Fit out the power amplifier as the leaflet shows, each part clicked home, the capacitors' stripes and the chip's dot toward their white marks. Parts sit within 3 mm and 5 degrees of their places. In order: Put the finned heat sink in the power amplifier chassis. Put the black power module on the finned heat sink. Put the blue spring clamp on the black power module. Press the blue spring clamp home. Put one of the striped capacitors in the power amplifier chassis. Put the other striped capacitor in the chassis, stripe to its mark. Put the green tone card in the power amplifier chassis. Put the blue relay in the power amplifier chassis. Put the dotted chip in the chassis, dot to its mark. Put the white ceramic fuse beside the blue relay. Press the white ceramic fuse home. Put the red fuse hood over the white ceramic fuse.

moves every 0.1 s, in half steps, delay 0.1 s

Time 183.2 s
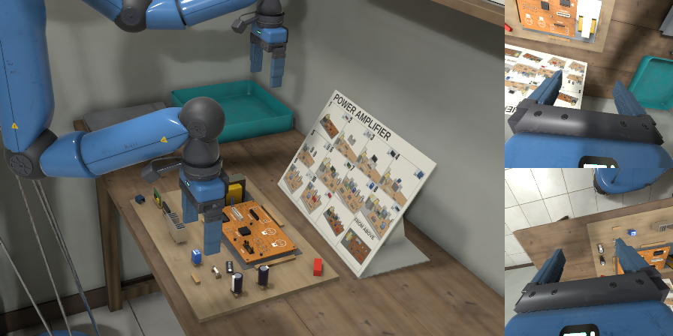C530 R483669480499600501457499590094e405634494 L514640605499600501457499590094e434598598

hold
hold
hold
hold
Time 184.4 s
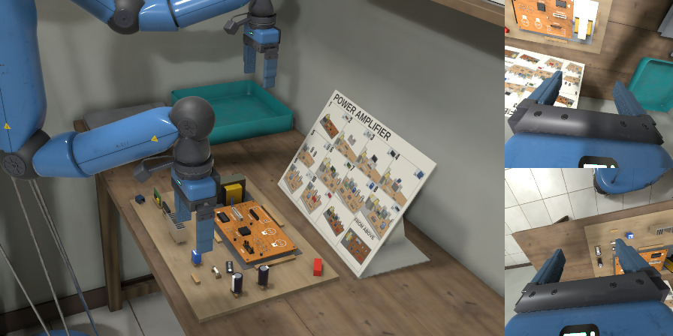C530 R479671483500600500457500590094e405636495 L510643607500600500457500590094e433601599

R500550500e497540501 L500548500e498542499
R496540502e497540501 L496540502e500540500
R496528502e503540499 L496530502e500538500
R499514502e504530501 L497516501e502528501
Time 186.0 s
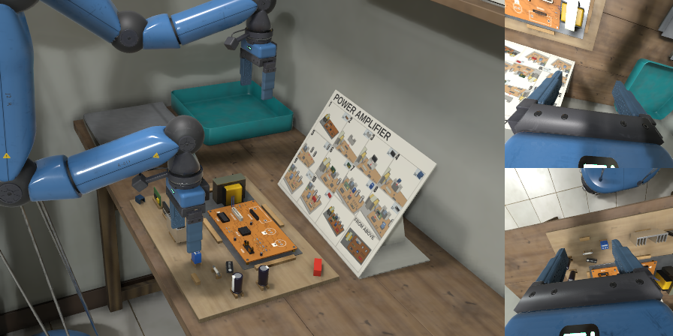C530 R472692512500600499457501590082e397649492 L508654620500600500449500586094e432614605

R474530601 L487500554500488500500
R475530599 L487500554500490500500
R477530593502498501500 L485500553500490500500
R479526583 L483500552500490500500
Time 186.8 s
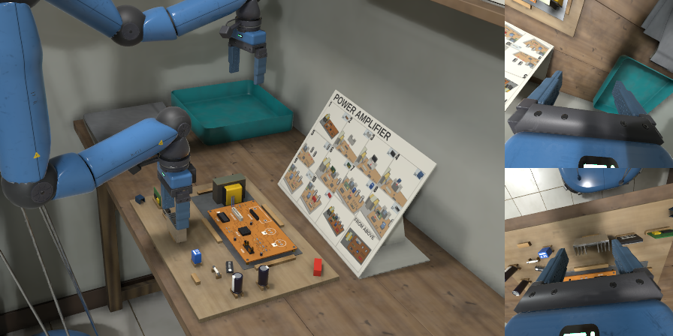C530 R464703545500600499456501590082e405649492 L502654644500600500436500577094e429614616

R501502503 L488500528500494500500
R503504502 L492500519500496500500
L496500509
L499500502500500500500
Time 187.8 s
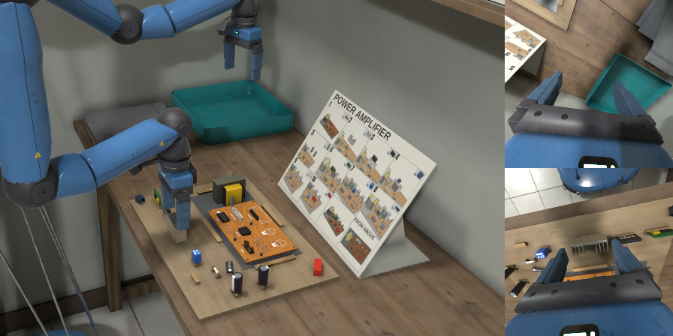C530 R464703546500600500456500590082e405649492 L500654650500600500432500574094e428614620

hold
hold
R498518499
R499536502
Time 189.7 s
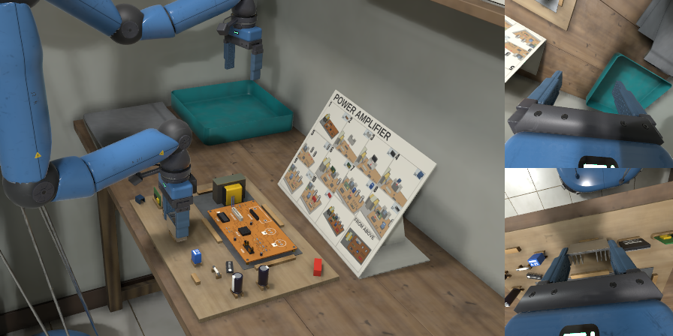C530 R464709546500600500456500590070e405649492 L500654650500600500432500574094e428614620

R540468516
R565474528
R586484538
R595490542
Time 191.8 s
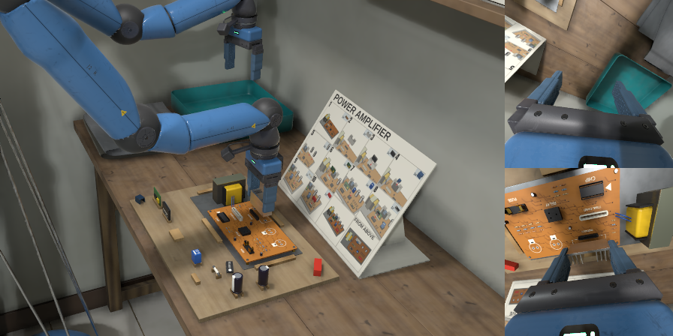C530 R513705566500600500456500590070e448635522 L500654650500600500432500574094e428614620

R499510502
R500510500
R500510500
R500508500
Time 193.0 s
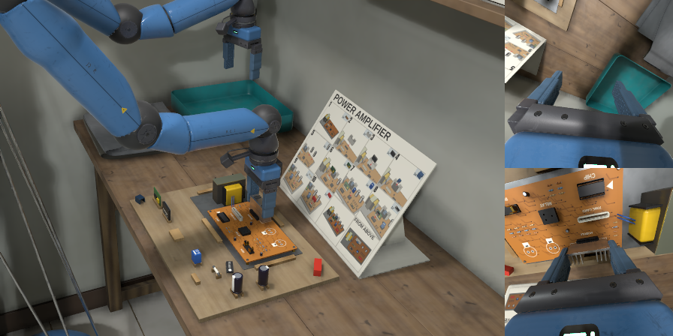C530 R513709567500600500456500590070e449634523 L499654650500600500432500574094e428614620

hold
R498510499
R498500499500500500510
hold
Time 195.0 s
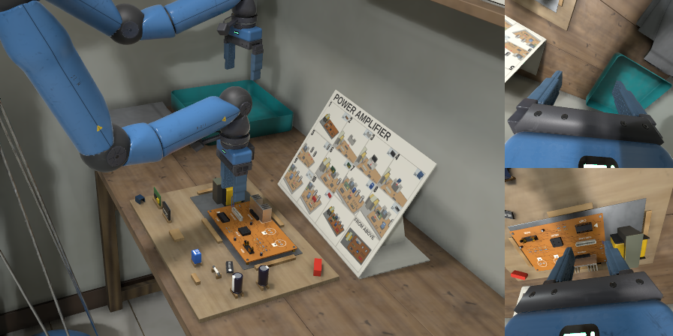C530 R493698566500600500456501590057e432644515 L500654650500600500432500574094e428614620

R398504493
R397506494
R400508494
R411512494
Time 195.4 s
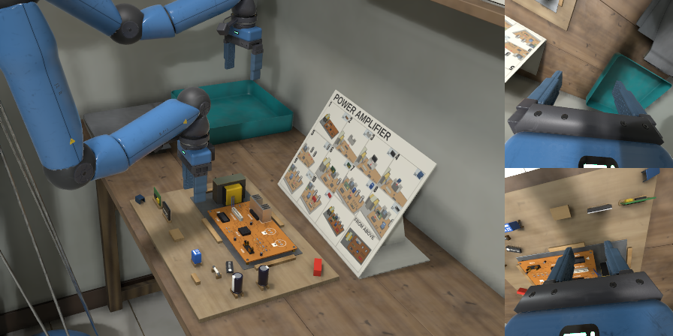C530 R470699564501600500456501590057e417648505 L500654650500600500432500574094e428614620

R423518495
R451520497
R477518498
R493512500
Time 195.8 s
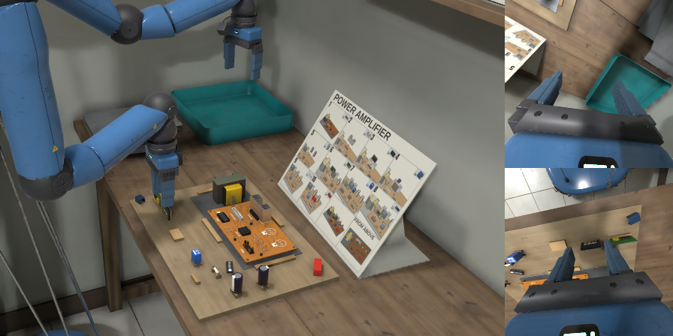C530 R454703563501600499456501590057e410649497 L499654650500600500432500574094e428614620

hold
R502504501
R503504499
R503502499
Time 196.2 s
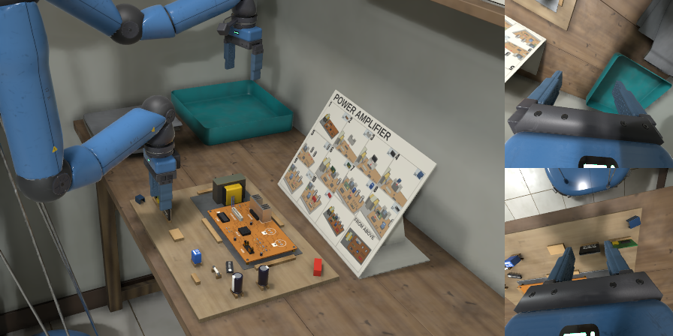C530 R453705564500600499456500590057e409649497 L500654650500600500432500574094e428614620

hold
hold
R498518499
R498534499
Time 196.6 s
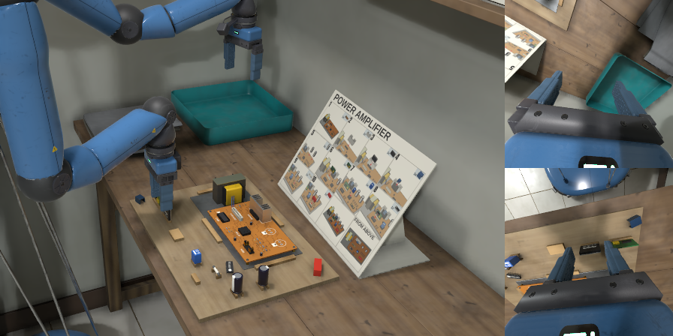C530 R454705564500600500456500590057e410649497 L500654650500600500432500574094e428614620

R498532499
R500522500
R500510500
hold
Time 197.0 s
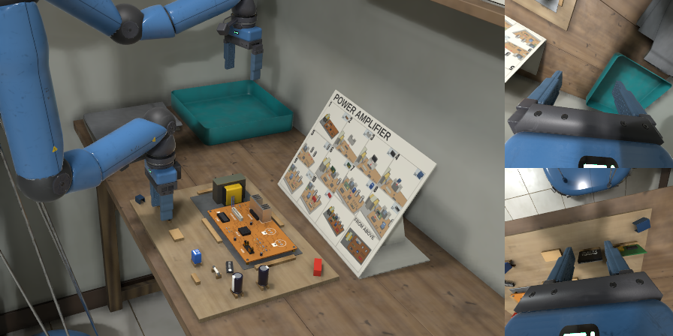C530 R454712563500600499456500590057e410649497 L500654650500600500432500574094e428614620

hold
R500500500500500500476
hold
hold
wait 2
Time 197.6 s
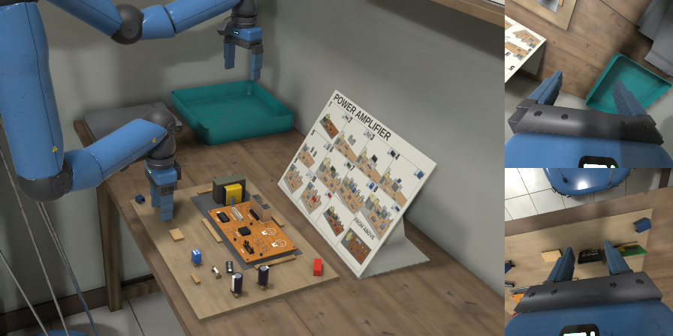C530 R454712563500600499456500590054e410649497 L500654650500600500432500574094e428614620

hold
hold
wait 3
R498490499
R503480499
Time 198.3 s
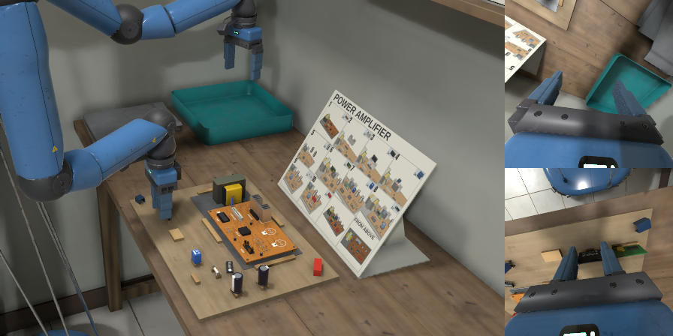C530 R454712563500600499456500590043e410649497 L500654650500600500432500574094e428614620

R520476499
R542476500
R570480500
R592484501
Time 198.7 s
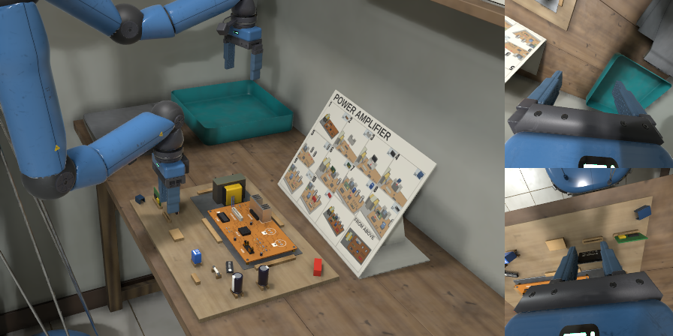C530 R460707563500600500456500590043e411649499 L499654650500600500432500574094e428614620

R602486500
R604486501
R604486501
R602488500
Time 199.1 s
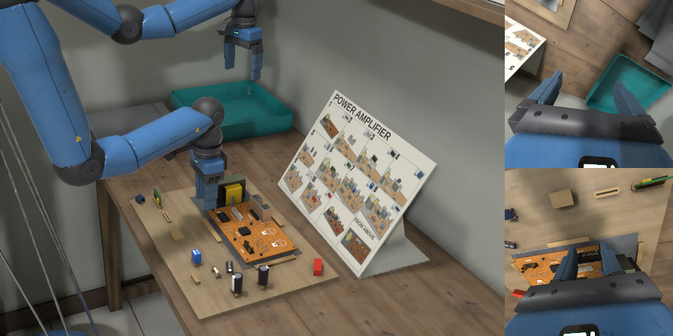C530 R483704563499600500456500590043e423647508 L500654650500600500432500574094e428614620

R595492500501500498500
R585496500
R559502499
R533504498
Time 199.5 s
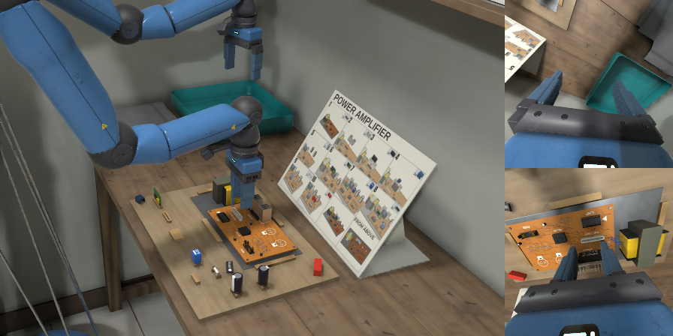C530 R503703563499600500456500590043e437642516 L500654650500600500432500574094e428614620

R513504499
R502502501
R499504502
R500506500
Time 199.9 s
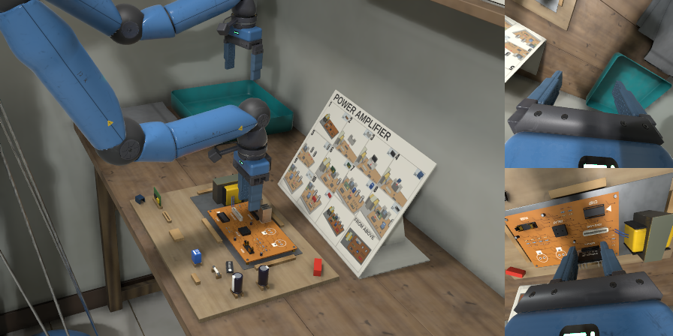C530 R506704563500600500456500590043e441640517 L500654650500600500432500574094e428614620

hold
hold
hold
hold
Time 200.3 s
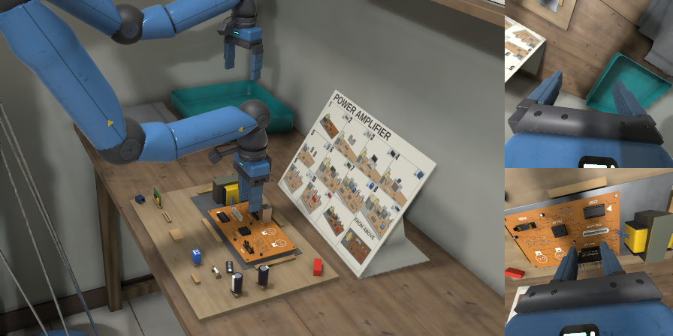C530 R506705563500600500456500590043e441640517 L500654650500600500432500574094e428614620

R502504501
R503510502
R503512502
R502510501
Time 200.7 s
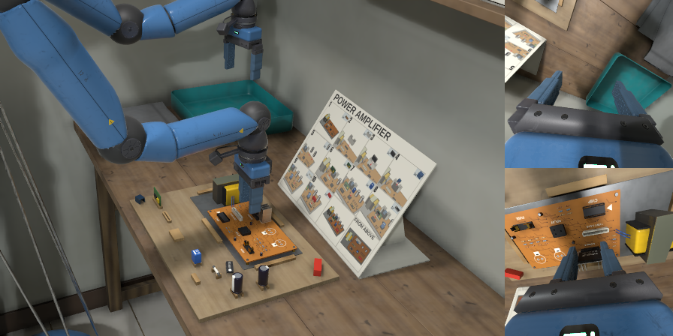C530 R507706564500600500456500590043e441639518 L500654650500600500432500574094e428614620

R500510500
R498510499
R498512499
R498514499
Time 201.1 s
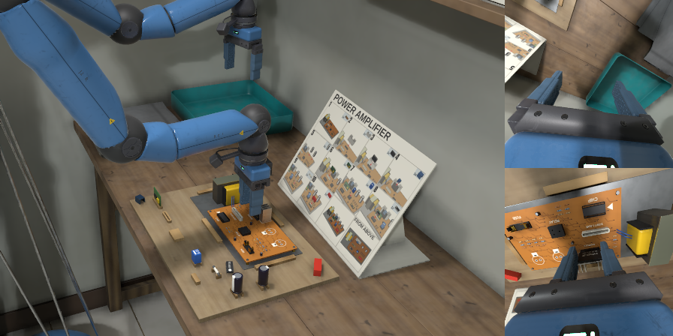C530 R507707564500600500456500590043e442639518 L499654650500600500432500574094e428614620

R498518499
R498520499
hold
hold
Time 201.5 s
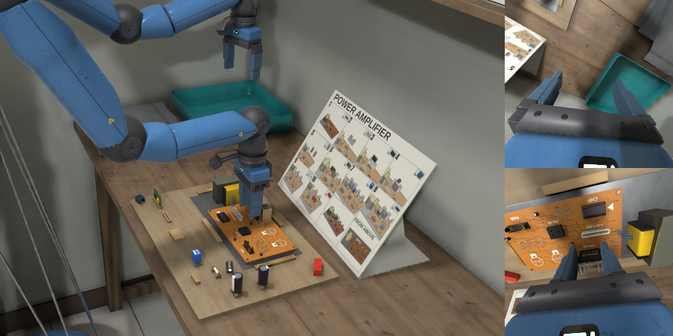C530 R507709564501600500456500590043e442639518 L499654650500600500432500574094e428614620

R498508499
R498500499499500502510
hold
hold
R498498499
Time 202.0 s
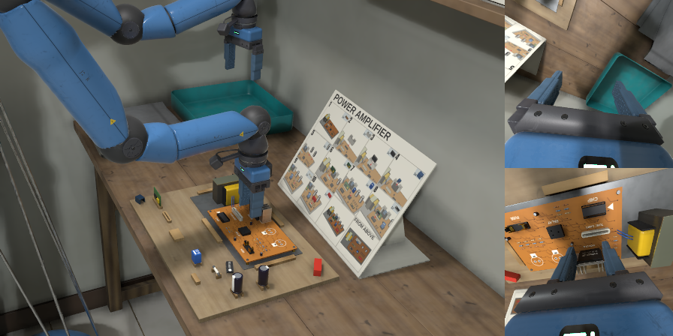C530 R507709564500600500456500590053e442639518 L500654650500600500432500574094e428614620

hold
hold
hold
hold
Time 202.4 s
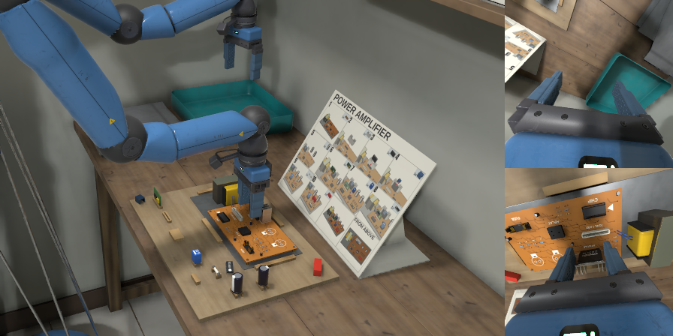C530 R507708564500600500456500590053e442639518 L499654650500600500432500574094e428614620

R500476500
R496452499500500500469
R479456505500502500500
R459472510500506500500
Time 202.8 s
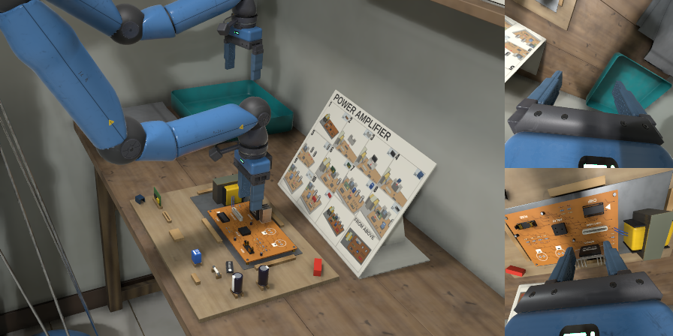C530 R506702564500600500456500590053e441640518 L500654650500600500432500574094e428614620

R434480518500520500500
R411484523500532500500
R401488526500544500500
R400490525502552501500
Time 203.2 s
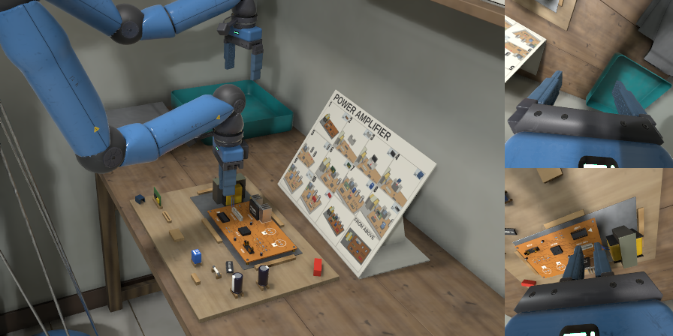C530 R490698568501600500474500597022e432644515 L500654650500600500432500574094e428614620

R400490525502554501500
R400490525499556502500
R401490526499556502500
R401490526502554501500
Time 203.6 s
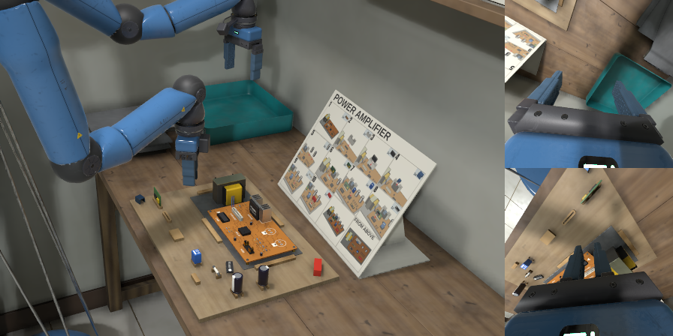C530 R467695574501600499516500599022e421647511 L500654650500600500432500574094e428614620

R401494526502554501500
R405500524501552503500
R419516522499546502500
R434534518500538500500
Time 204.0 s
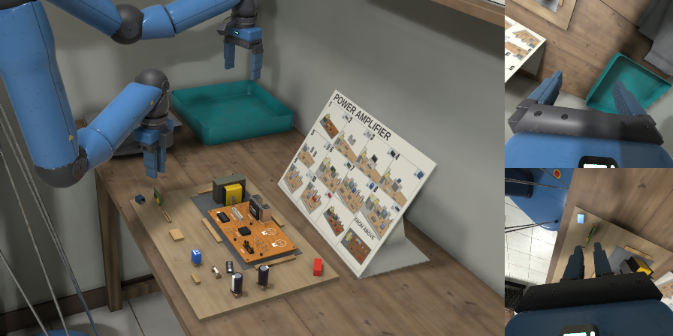C530 R446695580500600500553500584022e414648508 L499654650500600500432500574094e428614620

R455554512502528501500
R473562508502520501500
R486550503
R494530501502504501500
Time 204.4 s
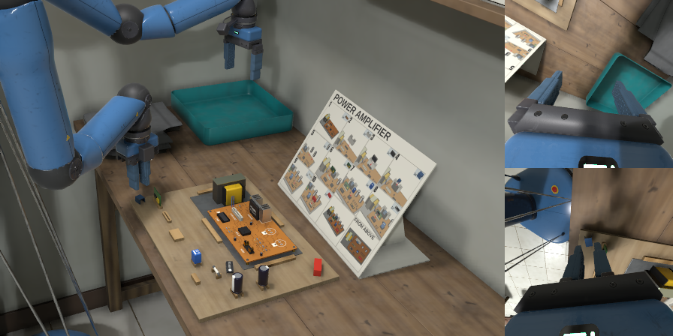C530 R437706582500600500569500572022e412648507 L500654650500600500432500574094e428614620

R499516502
R500506500500500500500
R501504498
R502504497
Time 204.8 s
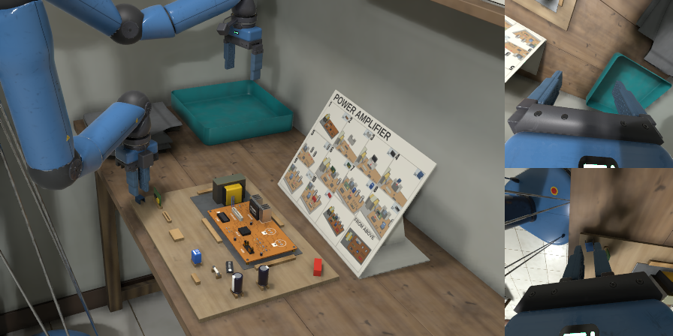C530 R437710582500600500570500572022e412648506 L500654650500600500432500574094e428614620

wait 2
R500500500
hold
R500502500
R499510502500502500500
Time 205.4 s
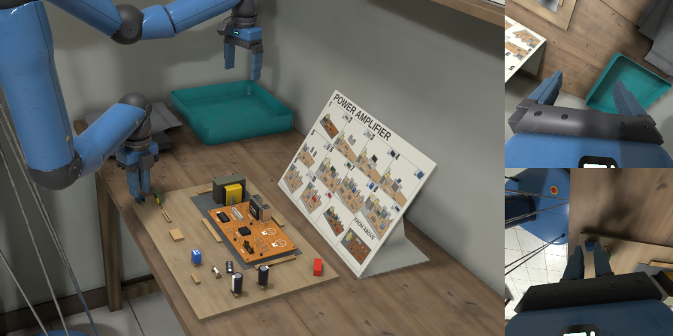C530 R438710582500600500570500572022e412649506 L500654650500600500432500574094e428614620

R501518503500504500500
R502518501
R500512500
R500506500
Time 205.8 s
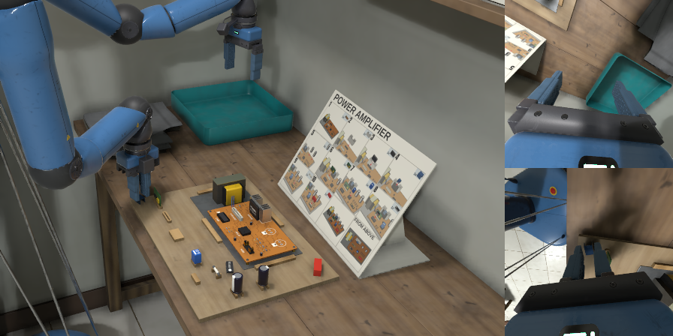C530 R438714582500600500571500570022e412648507 L500654650500600500432500574094e428614620

hold
hold
R500500500500500500478
hold
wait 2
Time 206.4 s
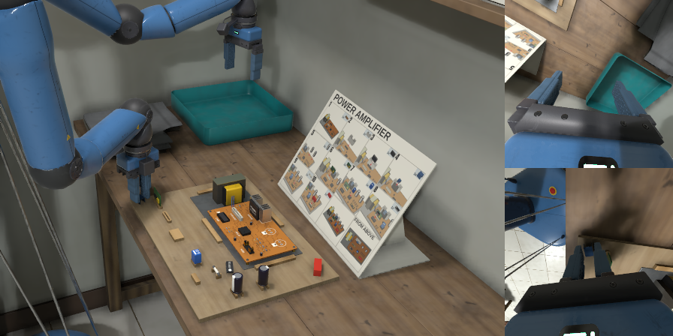C530 R438715582500600500571500570022e412648507 L500654650500600500432500574094e428614620

hold
hold
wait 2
R500494500
R500482500
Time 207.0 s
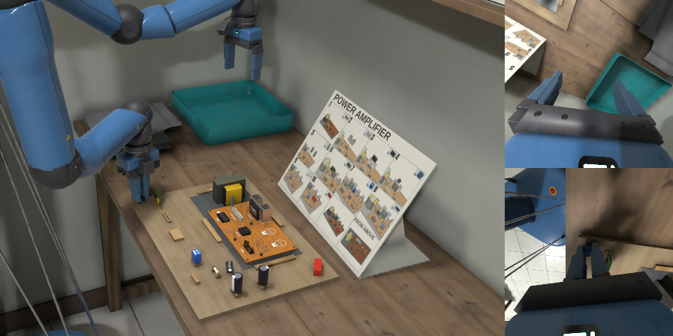C530 R438715582500600500571500570015e412648507 L500654650500600500432500574094e428614620

R503456499500502500500
R509434497
R523436494500504500500
R540452491500508500500
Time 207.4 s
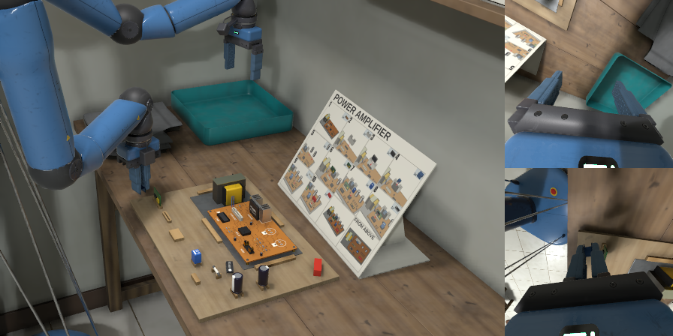C530 R439705582500600500572500570015e412648507 L500654650500600500432500574094e428614620

R564474486500510500500
R581492481498512499500
R594498477498512499500
R599500476500514500500
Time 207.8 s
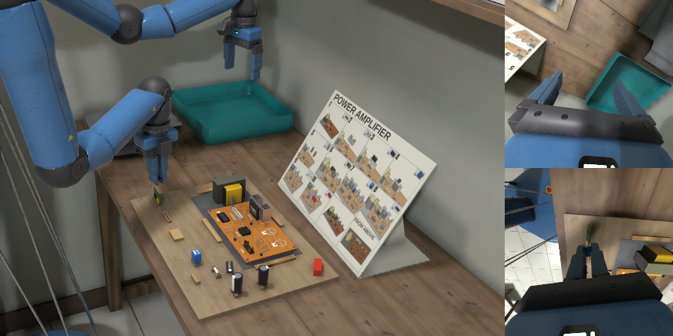C530 R452699579500600500577500564015e415648508 L499654650500600500432500574094e428614620

R599498476500514500500
R599498476498514499500
R599498476499514497500
R598498478499514497500
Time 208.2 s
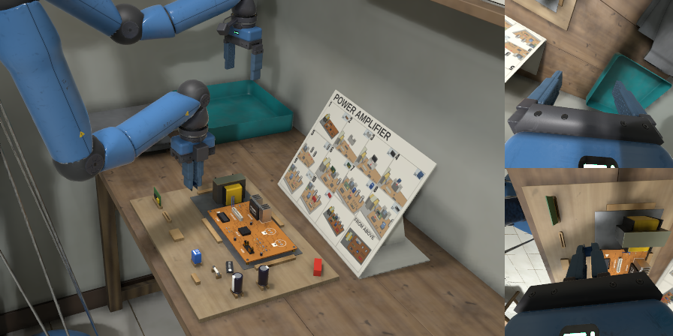C530 R474699574499600500583501556015e423646513 L500654650500600500432500574094e428614620

R600498479498514499500
R598498478500512500500
R591498478501510498500
R577498480
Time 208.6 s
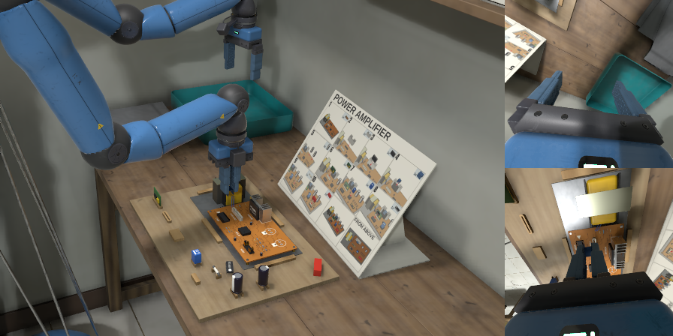C530 R497698568499600500588501547015e436642517 L500654650500600500432500574094e428614620

R552498488499502497500
R531498494
R514498497
R506498499
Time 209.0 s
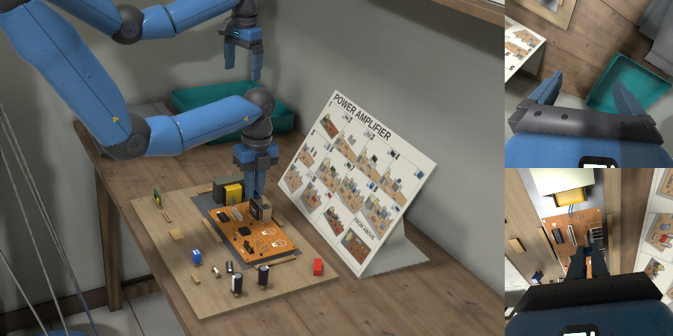C530 R509698565500600500590500544015e444638520 L500654650500600500432500574094e428614620

R501502498
R500506500
hold
hold
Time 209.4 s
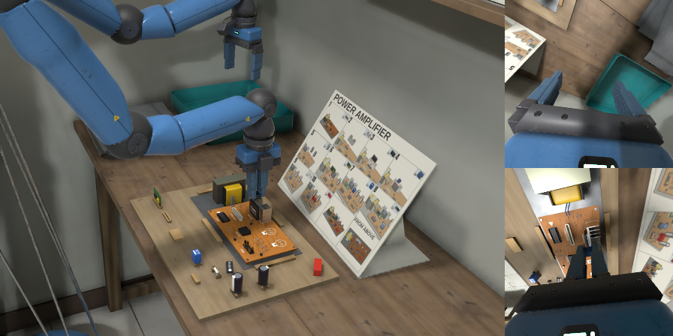C530 R510699565501600500590500544015e444638520 L500654650500600500432500574094e428614620

hold
R498504499
R498510499
R498512499
R500510500
